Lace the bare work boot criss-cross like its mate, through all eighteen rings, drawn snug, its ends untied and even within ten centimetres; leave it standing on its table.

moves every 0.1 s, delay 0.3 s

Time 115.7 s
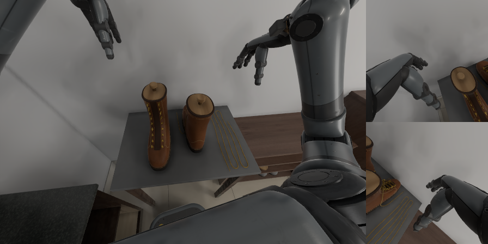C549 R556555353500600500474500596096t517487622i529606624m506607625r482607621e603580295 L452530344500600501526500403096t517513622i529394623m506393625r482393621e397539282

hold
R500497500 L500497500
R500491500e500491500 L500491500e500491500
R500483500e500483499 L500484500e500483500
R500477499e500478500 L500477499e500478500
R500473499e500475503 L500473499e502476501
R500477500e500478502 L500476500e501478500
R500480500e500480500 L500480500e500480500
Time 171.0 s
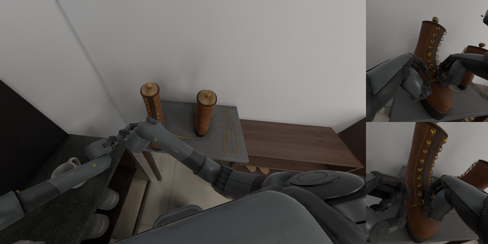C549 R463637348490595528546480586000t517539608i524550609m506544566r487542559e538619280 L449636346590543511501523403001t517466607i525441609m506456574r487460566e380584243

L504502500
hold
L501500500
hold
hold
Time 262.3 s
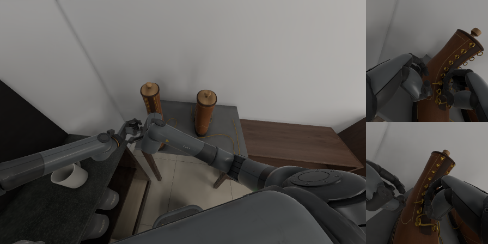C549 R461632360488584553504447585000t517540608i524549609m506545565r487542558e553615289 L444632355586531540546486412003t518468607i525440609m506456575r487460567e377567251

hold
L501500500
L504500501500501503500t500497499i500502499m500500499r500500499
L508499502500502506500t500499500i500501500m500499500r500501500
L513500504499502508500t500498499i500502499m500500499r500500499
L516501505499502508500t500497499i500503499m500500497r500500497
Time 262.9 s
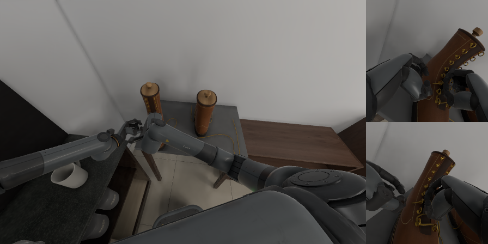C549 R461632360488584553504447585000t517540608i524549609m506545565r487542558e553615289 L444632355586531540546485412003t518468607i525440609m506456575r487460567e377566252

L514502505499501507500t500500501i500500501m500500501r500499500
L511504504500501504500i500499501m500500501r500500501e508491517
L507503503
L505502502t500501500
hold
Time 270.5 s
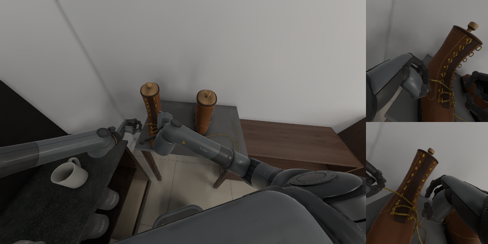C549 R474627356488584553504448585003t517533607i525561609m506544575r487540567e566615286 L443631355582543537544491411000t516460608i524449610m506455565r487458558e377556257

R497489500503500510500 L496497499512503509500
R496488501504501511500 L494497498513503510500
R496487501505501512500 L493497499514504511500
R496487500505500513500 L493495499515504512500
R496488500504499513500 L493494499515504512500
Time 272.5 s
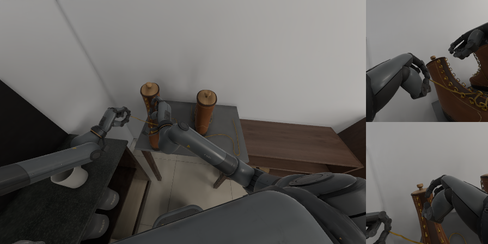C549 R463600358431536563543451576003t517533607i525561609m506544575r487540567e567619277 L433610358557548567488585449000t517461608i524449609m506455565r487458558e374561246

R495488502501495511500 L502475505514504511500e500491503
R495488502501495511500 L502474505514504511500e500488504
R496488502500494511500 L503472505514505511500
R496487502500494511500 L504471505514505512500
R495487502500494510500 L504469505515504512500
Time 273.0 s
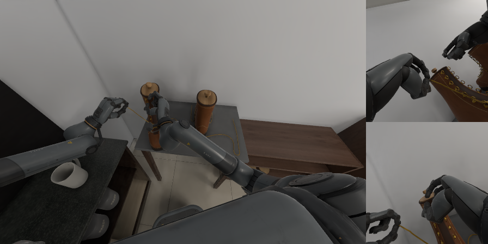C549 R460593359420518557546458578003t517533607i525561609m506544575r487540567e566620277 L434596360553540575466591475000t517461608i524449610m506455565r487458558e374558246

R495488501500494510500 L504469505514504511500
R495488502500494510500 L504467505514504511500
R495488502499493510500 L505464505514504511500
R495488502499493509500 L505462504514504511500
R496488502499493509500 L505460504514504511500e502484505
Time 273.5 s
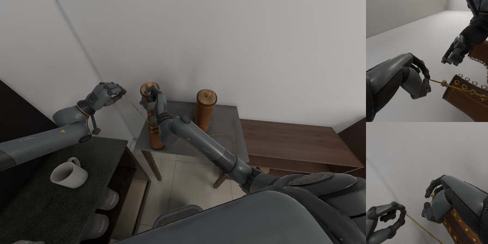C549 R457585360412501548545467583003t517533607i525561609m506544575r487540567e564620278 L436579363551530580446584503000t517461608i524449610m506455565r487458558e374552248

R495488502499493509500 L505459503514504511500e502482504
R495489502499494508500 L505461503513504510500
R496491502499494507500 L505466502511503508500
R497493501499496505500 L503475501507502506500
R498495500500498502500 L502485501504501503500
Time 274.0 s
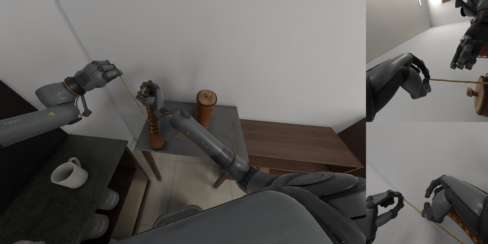C549 R454579361408486536538476589003t517533607i525561609m506544575r487540567e562619280 L438558365552519583431567528000t517460608i524449610m506455565r487458558e375545250

R499498500500499501500 L501494500502501501500
R500500500
hold
hold
hold
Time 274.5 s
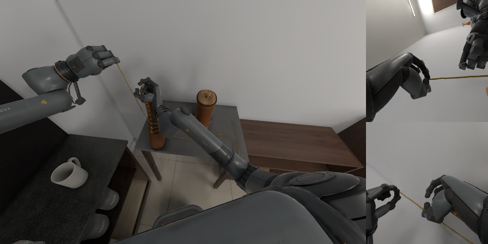C549 R453576361407480531535479591003t517533607i525561609m506544575r487540567e560619281 L440548365553515583427558536000t517460608i524449610m506455565r487458558e375542252

R496499501
R490498503
R483496505500499500500
R480495506
R482496506
R485497504
R490497502e493495508
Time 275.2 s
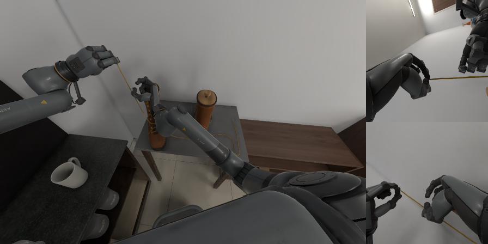C549 R449575363407480531535479591003t517533607i525561609m506544575r487540567e557618284 L440548366553515583427558536000t517460608i524449610m506455565r487458558e375542252

R494498501e499495509
Re501497506
hold
hold
hold
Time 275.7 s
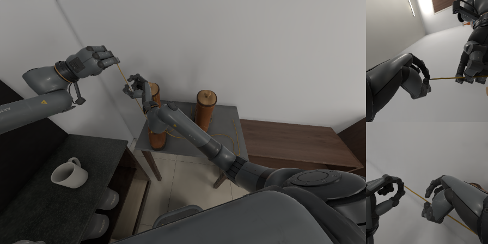C549 R442573365407480530534479592003t517533607i525561609m506544575r487540567e552616288 L440548366553515583427558536000t517460608i524449610m506455565r487458558e376542252

hold
Rt500503500i500498500
R500500500t500505500i500495500
hold
Rt500504500i500495500
Ri500495500
Rt500503500i500495500
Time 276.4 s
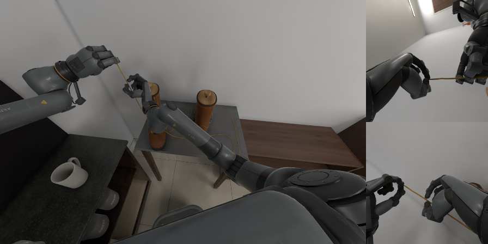C549 R441573365407480531534479591000t517536607i525558609m506544575r487540567e552616289 L440548366553515583427558536000t517460608i524449610m506455565r487458558e375542251

Rt500503500i500495500
Rt500504500i500495499
Rt500502499i500499499
Rt501503498i500496498m500500499r500500499
Rt501505497i500494497m500500497r500500497
hold
Rm500500497r500500497
R500499500m500500497r500500497
R500498500m500500497r500500497
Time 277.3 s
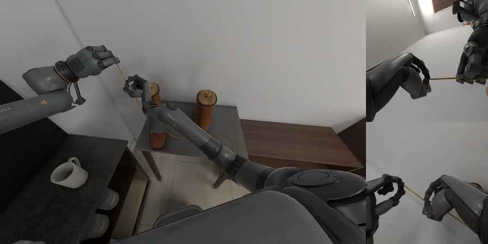C549 R441573365407480531534479591000t518538608i524552610m506544573r487540565e552616289 L440548366553515583427558536000t517460608i524449610m506455565r487458558e375542252

R500497500m500500497r500500497
Rm500500497r500500497
Rm500500497r500501498
R500499500m500500497r500501498
Rm500501498r500501499
Rr500501499
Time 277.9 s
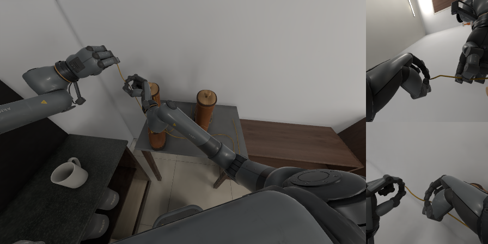C549 R441572365407480531534479591000t518538608i524551610m506544568r487540560e552615289 L440548366553515583427558536000t517460608i524449610m506455565r487458558e375542252

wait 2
L498501496502500499500
R500498500 L495502492505500497500t501495498
R500497499 L492504487508500495500t501498499i500501498m500501502r500500502
R500496499 L490505484510500493500t501503499i501495499m500501506r500501505
R500496500 L491505487510500494500t501507500i501491500m500501508r500502507
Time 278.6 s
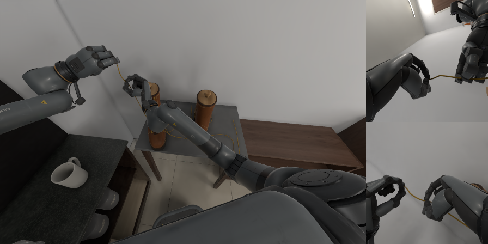C549 R441572365407480531534479591000t518538608i524551610m506545565r487542558e552615289 L439548365553513584427558537000t517460608i524449610m506455565r487458558e375542251

R501496500 L495503491507500496500t501508500i501490500m500500507r500501507
R501497500 L498501494503500498500
L498500495i500498500m500500502r500500502
R500497500 L494498491
R500495500501499500500 L491498486499500501500
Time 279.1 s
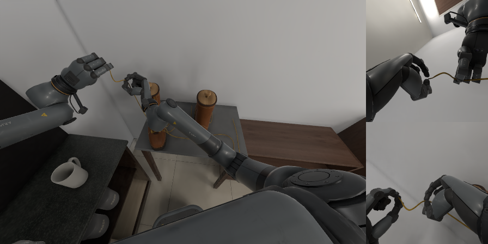C549 R442570365407480531534479591000t518538608i524551610m506545565r487542558e552614291 L435550358554495584433558546000t518466608i525442609m506456573r487460565e374547247

R500487500504498499500 L491501484496500502500
R500475500506496498500 L492504485492500504500
R501462501509493496500 L495508490488500507500
R501452502512492495500 L498510495486499509500
R501447502513491494500e524445546 L500512498485499510500
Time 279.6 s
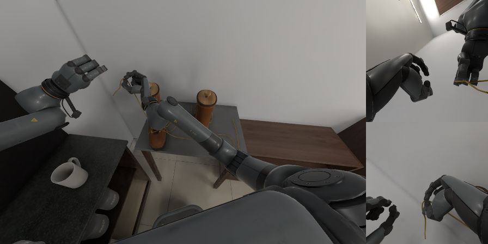C549 R441567365406480529533476591000t518538608i524551610m506545565r487542558e553613293 L432550353553497585432559544004t518469607i525439609m506456575r487460567e372544240

R500445500513490494500e526430546 L500511498485499510500
R498444498513490493500e522423539 L499509498488499509500
R496446497513491493500e516423529 L499506498492500507500
R494446496513491494500e510425520 L500503499496500504500
R492446494513490494500e504428512 L500501500
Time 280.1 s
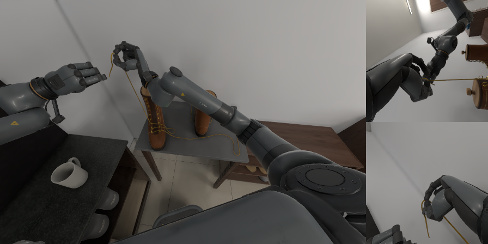C550 R441542365402485510516455588000t518538608i524551610m506545565r487542558e564588315 L430557349550527582422556528004t518469607i525439609m506456575r487460567e372538234

R492446494513491493500e499433506
R492446494513491493500e495441501
R492446494513491493500e492453498
R492446494513491493500e486464498
R492447494512492494500 L500499500
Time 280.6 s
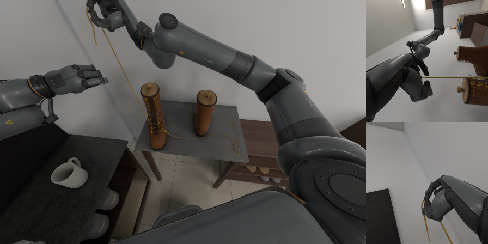C549 R438513363401496490495434575000t518538608i524551610m506545565r487542558e568549324 L430559349547537580418553524004t518469607i525439609m506456575r487460567e372537234

R492449494512492494500
R493459496510494496500
R496471498507496497500
R498484499
R500493499501499500500
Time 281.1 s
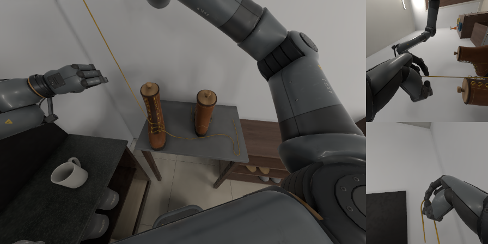C549 R433483359404513474475420554000t518538608i524551610m506545565r487542558e559532325 L430559349547537580418553524004t518469607i525439609m506456575r487460567e372537234

hold
hold
L500500500499500500500
hold
hold
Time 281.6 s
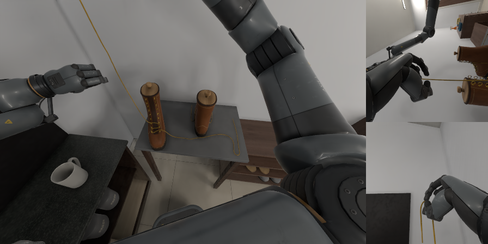C549 R432475358406517471470418548000t518538608i524551610m506545565r487542558e552531325 L430559349547537580418553524004t518469607i525439609m506456575r487460567e372537234

hold
hold
hold
hold
hold
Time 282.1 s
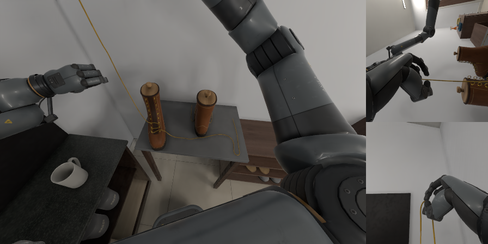C549 R432475358406517471470417548000t518538608i524551610m506545565r487542558e552531325 L430559349547537580418553523004t518469607i525439609m506456575r487460567e372537234

hold
hold
hold
hold
R500497499
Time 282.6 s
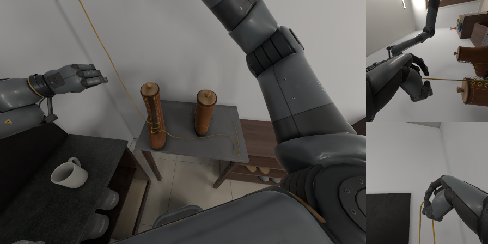C549 R432475358406517471470417548000t518538608i524551610m506545565r487542558e552531325 L430559349547537580418553523004t518469607i525439609m506456575r487460567e372537234

R500493499
R500487498
R500483498
R500483498
R500485498
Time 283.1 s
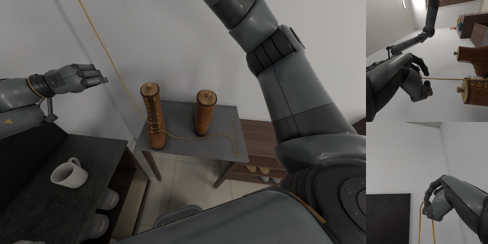C549 R432474358406517471470417548000t518538608i524551610m506545565r487542558e552530325 L430559349547537580418553523004t518469607i525439609m506456575r487460567e372537234

R497494498
R494504499
R488519499500500501500
R482533499
R478542500
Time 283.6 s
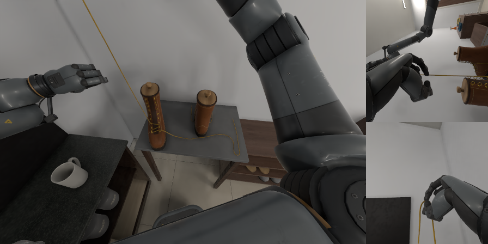C549 R431466357406517471470417548000t518538608i524551610m506545565r487542558e550525324 L430559349547537580418553523004t518469607i525439609m506456575r487460567e372537234

R476546500
R481548500e491529505
R489549502e496532504
R499550505
R507551508500499500500
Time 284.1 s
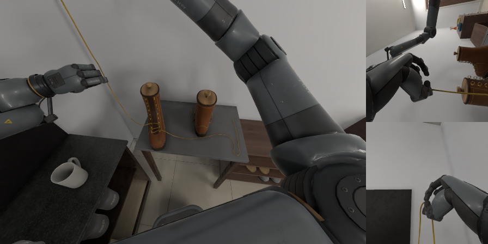C549 R421484357406517471471417548000t518538608i524551610m506545565r487542558e545536326 L430559349547537580418553523004t518469607i525439609m506456575r487460567e372537234

R512551509
R513552510
R513552510e506544491
R514552509e506541489 L500500500
R514551509 L502502502
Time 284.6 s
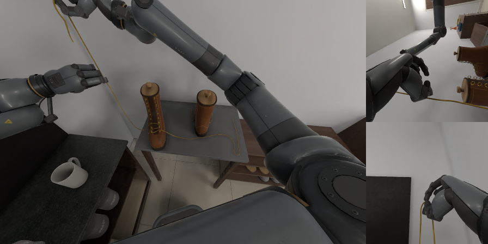C549 R421512360406517471470417548000t518538608i524551610m506545565r487542558e546559327 L430559349547537580418553523004t518469607i525439609m506456575r487460567e372537234

R514551510 L503504504
R513547509 L504507507
R512540508 L506509510
R511532507e502517490 L507510511501501500500
R511524506e504511493 L507509511
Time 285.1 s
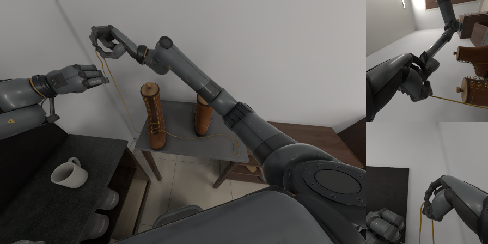C549 R429541365406517471470417548000t518538608i524551610m506545565r487542558e549582320 L430560350547537580418553524004t518469607i525439609m506456575r487460567e372537235

R510518504e504508495 L506509511
R509514504 L506509509e502502511
R507510503 L504506506
R504506501 L503503504
hold
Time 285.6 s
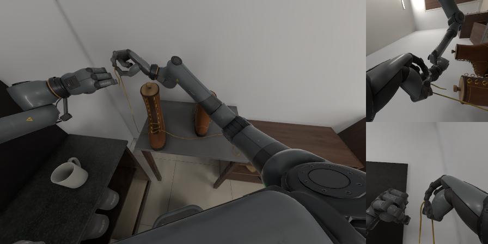C549 R435557368406517471470417548000t518538608i524551610m506545565r487542558e550591314 L434565356548537580419553525004t518469607i525439609m506456575r487460567e373541242

hold
R500500500
hold
hold
hold
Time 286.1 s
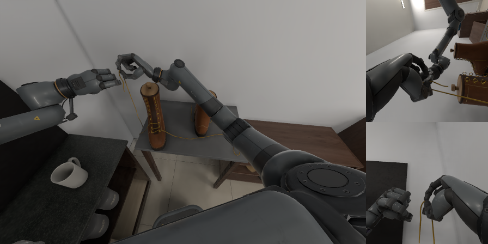C549 R437560369406517470470417548000t518538608i524551610m506545565r487542558e550593314 L435567358548536580419553525004t518469607i525439609m506456575r487460567e373541244

hold
hold
hold
hold
hold
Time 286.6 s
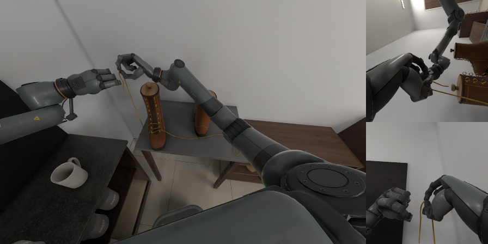C549 R437560369406517470470417548000t518538608i524551610m506545565r487542558e550593314 L435567358548537580419553525004t518469607i525439609m506456575r487460567e373541244

hold
hold
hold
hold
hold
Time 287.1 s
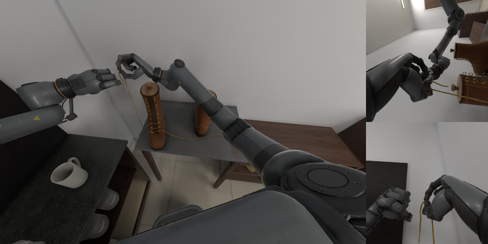C549 R437560369406517470470417548000t518538608i524551610m506545565r487542558e550593314 L435566358548537580419553525004t518469607i525439609m506456575r487460567e373541244

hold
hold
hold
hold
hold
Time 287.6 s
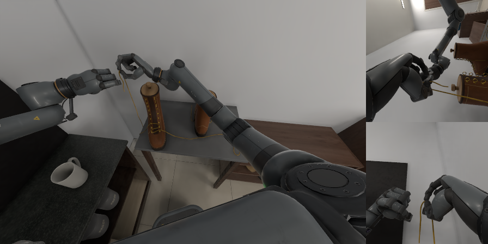C549 R437560369406517470470417548000t518538608i524551610m506545565r487542558e550593314 L435566358548537580419553525004t518469607i525439609m506456575r487460567e373541244

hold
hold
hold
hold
L501501501501500503500
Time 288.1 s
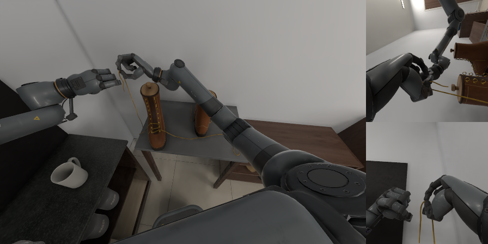C549 R437560369406517470470417548000t518538608i524551610m506545565r487542558e550593314 L435566358548537580419553525004t518469607i525439609m506456575r487460567e373541244

L502502502502500506500
L504502504503499510500
L505503505504499514500
L505505506504500516500
L505505507504500515500
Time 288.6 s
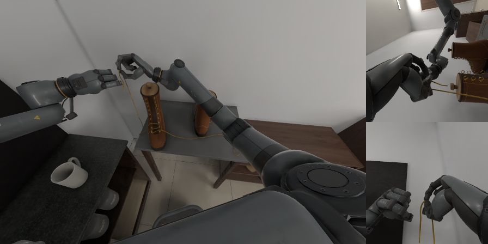C549 R437560369406517470470417548000t518538608i524551610m506545565r487542558e550593314 L435567359545538581415547526004t518469607i525439609m506456575r487460567e374541245

L505505509503499510500
L505505510501499506500
L504505509
L503504507
hold
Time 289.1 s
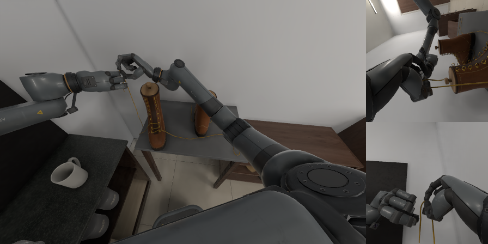C549 R437560369406517470470417548000t518538608i524551610m506545565r487542558e550593314 L438570363535541584407524527004t518469607i525439609m506456575r487460567e375538248

hold
L500500500
L500500500
hold
Lt500496500i500503500
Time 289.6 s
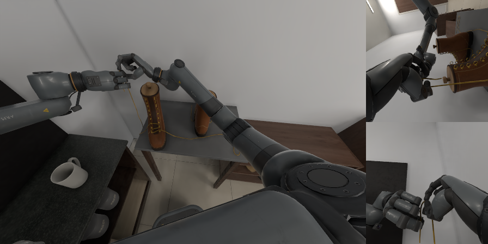C549 R437560369406517470470417548000t518538608i524551610m506545565r487542558e550593314 L439571365534542584406522527004t518469607i525439609m506456575r487460567e376539251

Lt500494500i500505500
Li500505500
Lt500496500i500505500
Li500505500
Lt500497500i500505500
